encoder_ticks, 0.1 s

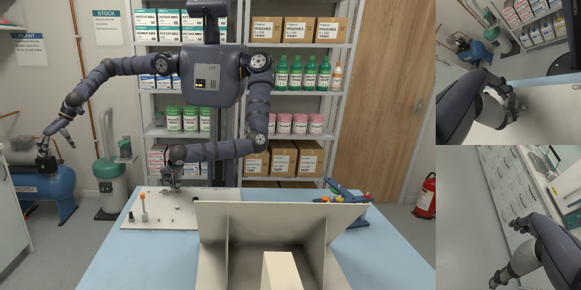R joints -4 86 -18 101 -131 43 -123, 475 -541 185, 0 0 -100, 91 -42 0, 96, tips 15 -12 123, 21 106 124, 4 106 125, -13 107 122, -28 104 102. L joints 33 10 -63 81 70 -80 -78, 356 -56 34, 0 0 -100, 67 75 0, 20, tips 15 -27 124, 24 -61 126, 7 -63 125, -10 -40 61, -21 -39 55. Torso joints 920. Base. Camera 1217 436 615, -88 -30 -37, -33 94 1
2004,3031,1843,3194,561,2540,645,96,15,-12,123,21,106,124,4,106,125,-13,107,122,-28,104,102,2428,2164,1327,2966,2843,1138,1157,20,15,-27,124,24,-61,126,7,-63,125,-10,-40,61,-21,-39,55,920,0,0,2048

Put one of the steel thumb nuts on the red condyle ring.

2004,3031,1843,3194,561,2540,645,96,15,-12,123,21,106,124,4,106,125,-13,107,122,-28,104,102,2437,2166,1333,2988,2851,1119,1178,5,17,-39,121,23,-54,124,6,-58,123,-10,-40,59,-21,-39,54,920,0,0,2048
